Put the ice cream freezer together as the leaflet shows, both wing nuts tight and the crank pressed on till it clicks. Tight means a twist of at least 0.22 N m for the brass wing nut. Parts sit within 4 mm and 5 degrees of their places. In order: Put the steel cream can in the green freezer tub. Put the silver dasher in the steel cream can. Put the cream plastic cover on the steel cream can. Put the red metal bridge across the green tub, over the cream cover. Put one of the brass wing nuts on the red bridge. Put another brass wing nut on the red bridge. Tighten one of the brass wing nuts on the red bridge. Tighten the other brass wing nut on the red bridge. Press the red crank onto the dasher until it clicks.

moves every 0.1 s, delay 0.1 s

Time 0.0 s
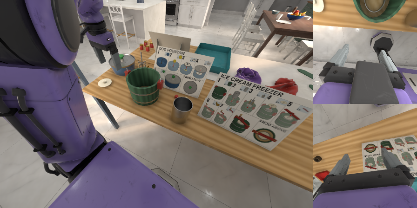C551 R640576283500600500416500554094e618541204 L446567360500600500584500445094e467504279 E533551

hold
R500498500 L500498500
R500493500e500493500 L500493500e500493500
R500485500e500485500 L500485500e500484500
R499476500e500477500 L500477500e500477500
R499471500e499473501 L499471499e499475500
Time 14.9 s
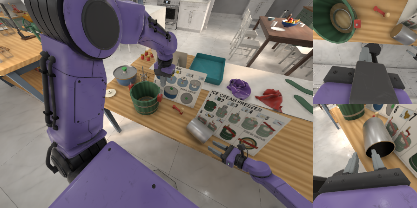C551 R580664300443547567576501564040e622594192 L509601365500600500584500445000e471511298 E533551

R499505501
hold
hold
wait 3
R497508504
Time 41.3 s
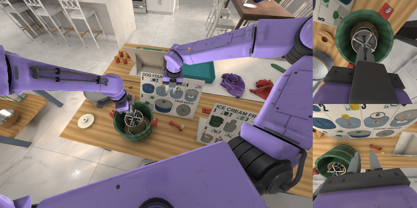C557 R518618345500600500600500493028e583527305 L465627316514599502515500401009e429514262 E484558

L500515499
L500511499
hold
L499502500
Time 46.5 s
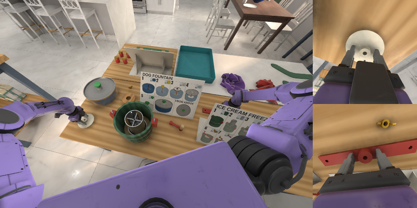C557 R627682344500600500597500476064e616560295 L366682329500600500515500401056e389567274 E484558

R500500500500500500460 L500499500500500500460
R500500500500500500490 L500500500500500500490
R500500500500500500490 L500500500500500500490
R500500500500500500490 L500500500500500500490
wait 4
R500493500e497492501 L500492500
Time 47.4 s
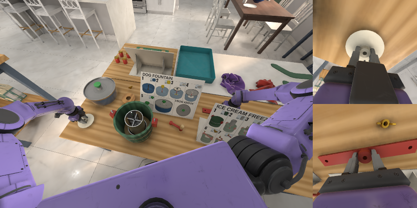C557 R627682344500600500597500476040e616560295 L366682329500600500515500401031e389567274 E484558

R500484500 L500482500
R500468501 L500464500
R500455500 L500450499
R501444501 L503440499
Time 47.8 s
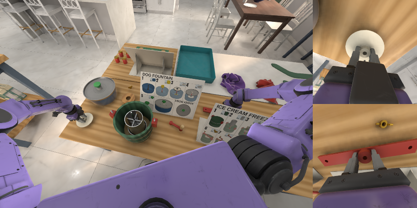C558 R627677343500600500597500476040e615555294 L366676328500600500515500401031e388562272 E484558

R502441501 L507438499
R503441503e488461488 L514438501
R505442505e483462492 L521440502
R506442507e482466493 L531444503
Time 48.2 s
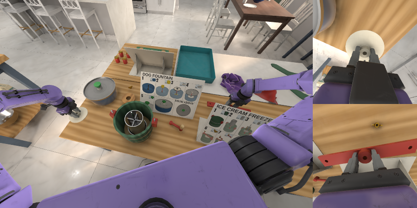C557 R627657345500600500597500476040e612540290 L369654329500600501515501401031e389545267 E484558

R506443508e484471491 L539449502
R507443510e487476489 L546456502
R508444510e485478493 L552463502
R509448511e483481498 L557471503
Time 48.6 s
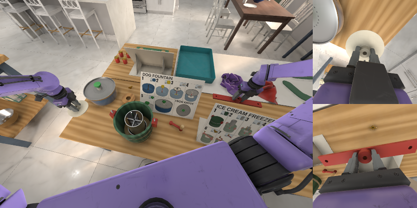C557 R630637347500600500597500476040e606529286 L382635330499600501515501401031e396531263 E484558

R508455511e486486500 L560476504
R506467509e491492500 L562481505
R504478506 L563483504
R502488503 L563484503
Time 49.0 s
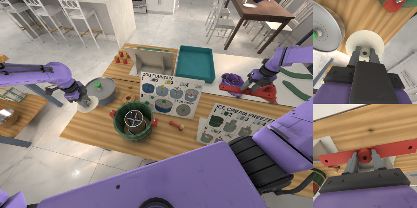C557 R633620351500600500597500476040e601524285 L403626331499600501515501401031e406522262 E484558

L563484503
L563485503
L562485504
L562485504
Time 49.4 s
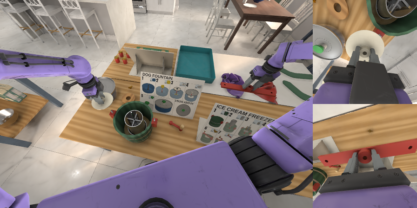C557 R633617352500600500597500476040e600523285 L426620333499600500515500401031e418517264 E484558

L562486504
L563488504
L562491504
L557496503
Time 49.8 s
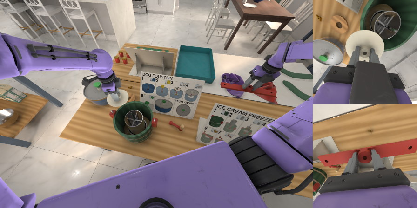C557 R633617352500600500597500476040e600523285 L449615334499600500515500401031e430516265 E484558

L549502502
L534507501
L519509501
L507507500
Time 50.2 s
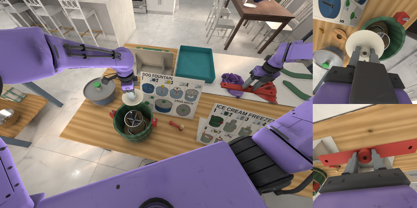C558 R633618352500600500597500476040e600523285 L467615335499600500515500401031e440517268 E484558

hold
hold
hold
hold
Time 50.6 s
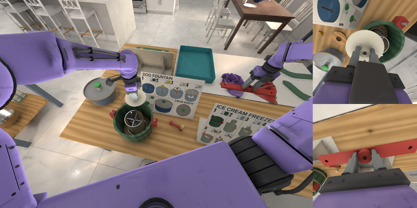C557 R633617352500600500597500476040e601523285 L469617336500600500515500401031e442518269 E484558

hold
L499500500
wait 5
L499499499
hold
hold
hold
L497500489
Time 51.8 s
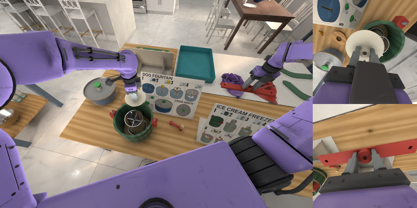C557 R633617352500600500597500476040e600523285 L469617336500600500515500401031e442518269 E484558

L494501478
L491501465
L490501459
L490502458
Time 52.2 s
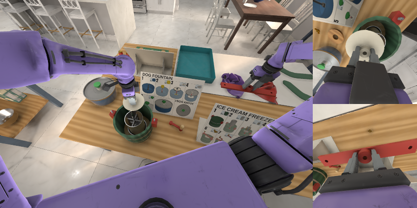C558 R633618352500600500597500476040e600523285 L467617327500600501515501401031e440515265 E484558

L491504463
L494507476
L497509489
L499510498
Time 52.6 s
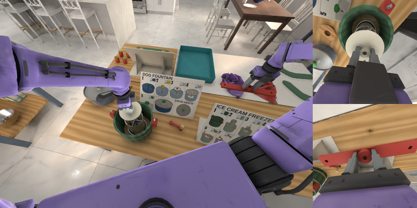C557 R633617352500600500597500476040e600523286 L464619316500600501515501401031e438510258 E484558

L500512500
L500516500
L499521499
L499530499
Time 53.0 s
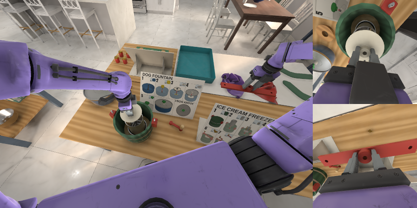C558 R633617352500600500597500476040e600523285 L464624316499600500514500401031e439511260 E484558

L499537499
L499537499
L499530499
L499521499
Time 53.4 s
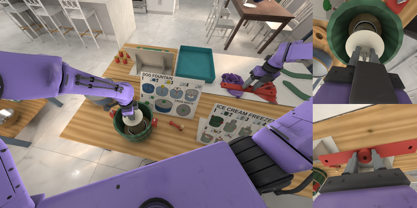C558 R633617352500600500597500476040e600523285 L464637315500600500514500401031e441516267 E484558

L500514499
L500507499
hold
hold
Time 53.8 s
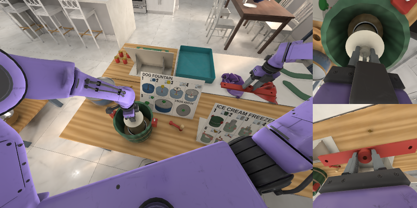C558 R633618352500600500597500476040e600523285 L464642316500600500515500401031e443520270 E484558

hold
hold
R495492499 L499500498500500500521
R488485499 L499499499
R471479499 L499492500
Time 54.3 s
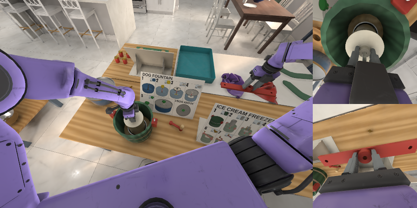C558 R633617352500600500597500476040e600523285 L464642315500600500515500401049e443519270 E484558

R454479498 L499482500
R440483497e471475492 L499466499
R434487496500499500500e467476494 L497453499
R432492496e466479496 L489446502
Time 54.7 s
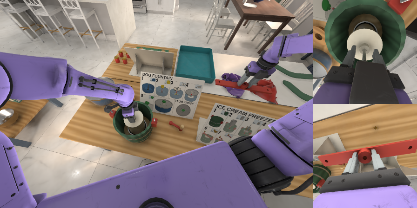C558 R619611352500600500597500476040e593516282 L464637315500600501515501401052e441516267 E484558

R432495496e469483496 L478447506
R432496496e470486496 L465454511
R432496495e471487496 L454461514
R431496494e471489496 L446468516
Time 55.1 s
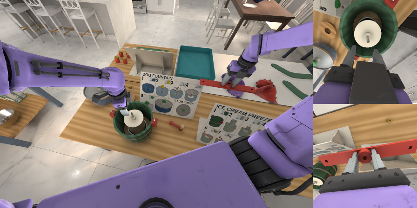C557 R594609351500600500597500476040e581509281 L458618318500600501514501401052e433509257 E484558

R431496492e472490496 L444471516499500500500
R432496490500499501500e471491495 L443474516
R433496489e471493495 L444475516
R434496488e471494494 L448478515
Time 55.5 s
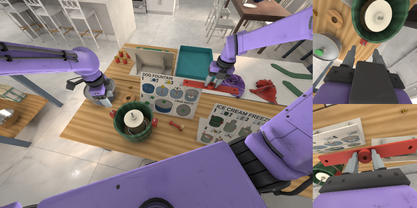C557 R570608348500600500597500477040e571505279 L438606323501600500514500401052e422509253 E484558

R434496487e471495494 L455480513
R434496485e471496493 L467486510
R434496483e478498495 L478491506
R434496482e490500499 L489496503
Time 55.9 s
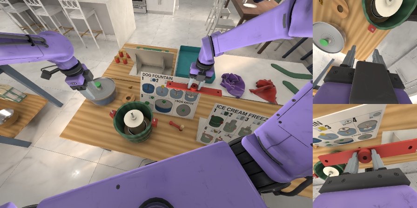C557 R546607343500600500597500477040e559503276 L421599328501600500514500401052e415511251 E484558

R435496481500499501500e499501504
R435496479e502503509
R436496478500499501500e501505513
R436495477e499506516
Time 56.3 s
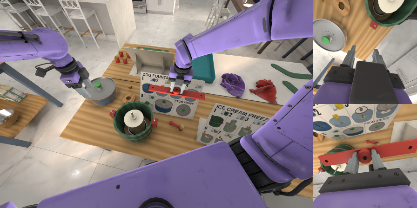C557 R522606336501600500597499477040e556503277 L418598329500600500514500401052e413511252 E484558

R436495475e496508519
R437495473e493509521
R438496471e489511523
R439496469500499501500e485512524
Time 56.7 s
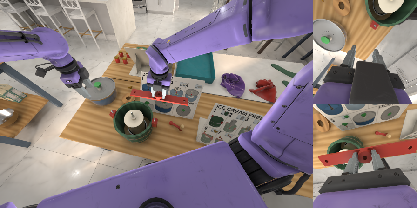C557 R499605327501600500598499478040e554505282 L419598329500600500515500401052e414511252 E484558

R440499468e480515526
R441505468e474518526
R443513470
R453523475
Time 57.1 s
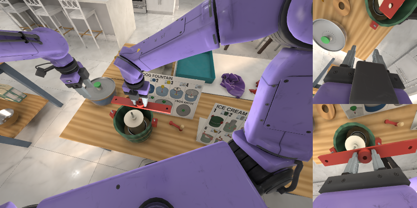C557 R477605316501600501598499479040e546510291 L419598329500600500515500401052e414511252 E484558

R465530482
R480528490
R491520495
R498510499
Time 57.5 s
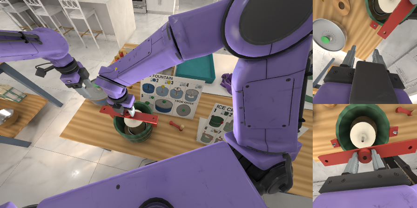C557 R464615308501600500598499479040e534516294 L419598329500600500515500401052e414511252 E484558

hold
hold
hold
hold
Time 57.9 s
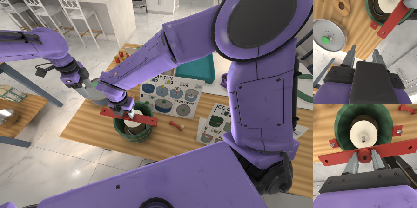C557 R463618308500600500598500479040e532517295 L419598329500600500515500401052e413511252 E484558

hold
hold
hold
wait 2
R502500507
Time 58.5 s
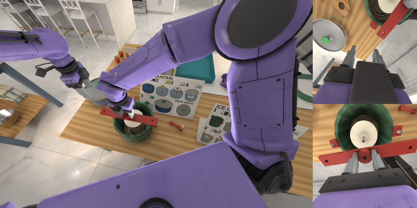C557 R463618308500600500598500479040e532517295 L419598329500600500515500401052e414511252 E484558

R504501515
R506502521499500501500
R506503521
R505506515
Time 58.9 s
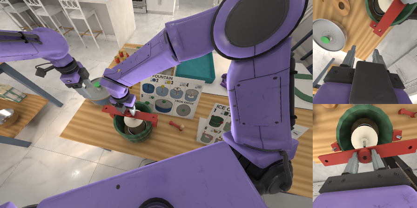C557 R464619314500600500598500479040e533518297 L419598329500600500515500401052e414511252 E484558

R503508508
R501509502
R500509499
R500510499
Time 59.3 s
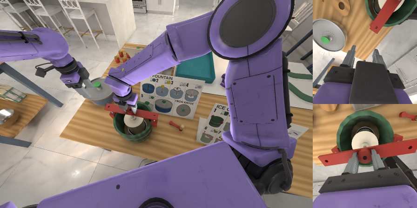C557 R465622317499600499598501479040e533520300 L419598329500600500515500401052e414511252 E484558

R500510499
R500510500
R500510499
R500510499
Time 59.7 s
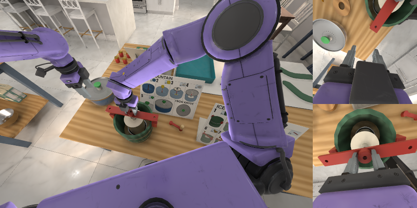C557 R465627316499600499598501479040e532522301 L419598329500600500515500401052e414511252 E484558

R500511499
R500512500
R500513500e492505500
R501512500
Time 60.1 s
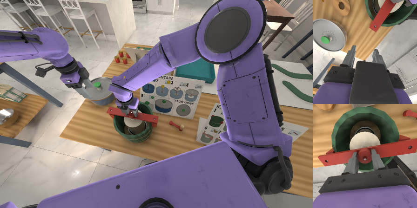C557 R465631316499600499598501479040e530524302 L419598329500600500515500401052e414511252 E484558

R500510500
R500506499
hold
hold
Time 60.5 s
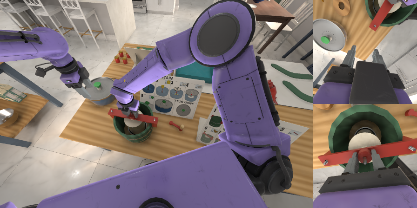C557 R465635316500600499598500479040e528525302 L419598329500600500515500401052e414511252 E484558

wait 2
R501500500500500500522 L495499496500493500500
R501499500 L489499492500485500500
R500492500 L477500484500472500500
R500482500 L468500478500462500500
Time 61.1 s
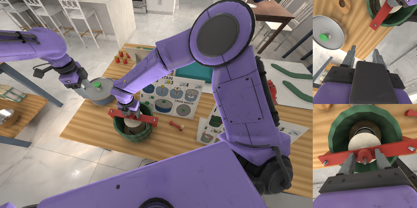C557 R465635316500600500598500479062e528525302 L417598328500600500522500403052e414511251 E484558

R502466500500499500500 L461500473500454500500
R508454501500497500500 L458500471500450500497
R524454505500494500500 L458500470499448500500
R542464509500492500496e546479493 L458499471499448500500
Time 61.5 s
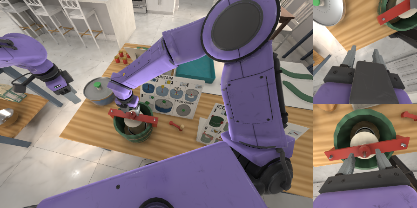C557 R466624317499600500598500480062e533521300 L404598319500600500569500428049e416507244 E484558

R556480513500491500500e551484495 L458499471499448500500
R563493514500491500496e552489497 L458500472499449501500
R564503514500491499500e551495498 L458500471499449501500
R564508514500491499500e549499498 L457500471499449501500
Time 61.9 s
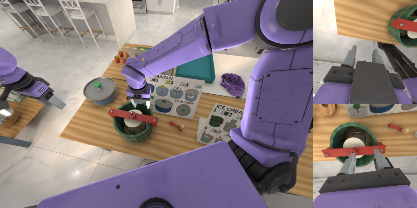C557 R483615321499600500600501491056e551514298 L388598309501600500599499486049e419505241 E484558

R564511514500490499500e548502496 L457501470500448500500
R564512514500490499497e547504495 L457501471500448501500
R564513514500491499500e546506493 L458501471500448501500
R564513514500491499500e544508490 L458500471499449501500
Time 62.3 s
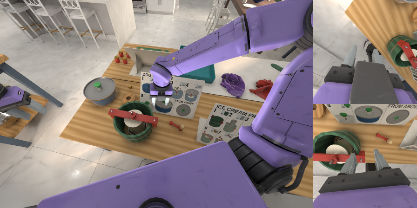C557 R506618326499600500600501503053e570514297 L373599298501600500587499550049e421505242 E484558

R564513514500491499500e542509488 L457500471499449500500
R564513514500490499496e540510486 L457500471500449500500
R564513514500490499500 L457501471500448501500
R564513514500491499500 L457501470500448501500
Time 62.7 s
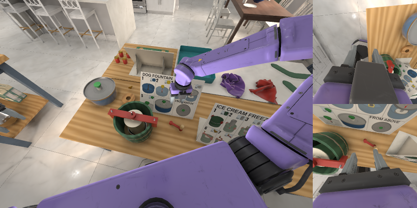C557 R529622331498600500599502514049e586518293 L357599287501600500538500592049e419507246 E484558

R564513514500491498500 L457501471499448501500
R565514514500491498500 L457502471500449501500
R564514513500491498500e507497486 L457505471500449501500
R564513514500491499500e491487490 L458508472500450500500
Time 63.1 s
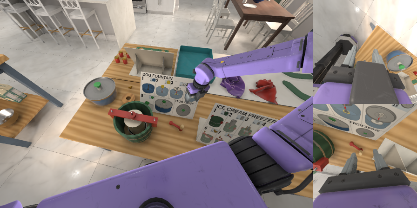C557 R552627336499600500597501526049e599523287 L341599277500600500473500596049e413511250 E484558

R564512514500491499500e487486495 L461511474500455500500
R564512515501491499500e497497498 L465515477500463500500
R565512515501491499500e507506500 L476515484500477501500
R566513514500491499500e509509503 L488514491500489501500
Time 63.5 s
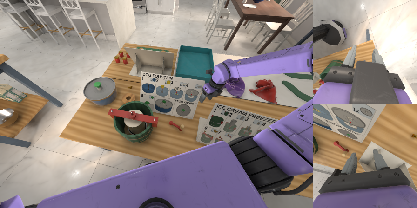C557 R575632341499600500593501537049e599520284 L327603267501600500425501566049e404517253 E484558

R566513514500491499500e505509508 L496508496
R565514514500490499500e501509512
R564513514501490499500e505513512
R563513514501491499500e514521509
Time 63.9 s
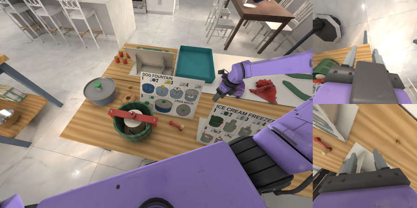C557 R598636347499600500588501548049e600524286 L323606265500600500418500558049e400520253 E484558

R563515514500491499500e521528507
R563519514500491499500e524534507 L501500500
R561525513500491499500e523539509
R557531513501491499500e522545510
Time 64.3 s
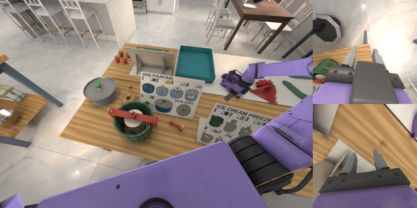C557 R621641352499600499582501558049e607533289 L323606265500600500419500558049e400520254 E484558

R549540511501491499500e520551510
R541547509501491499500e517555509
R530550506500493499500e512554508
R521547503500496499500e506546508
